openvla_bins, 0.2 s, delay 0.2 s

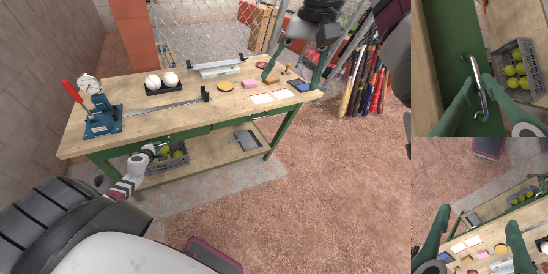R 208 -147 372, 0 65 76, -90 -34 29, 100. L -254 46 814, 15 -33 93, 18 94 30, 10. Camera 708, 0 -64 -77

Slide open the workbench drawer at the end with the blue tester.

128 129 127 128 128 128 255 139 154 107 127 139 132 0
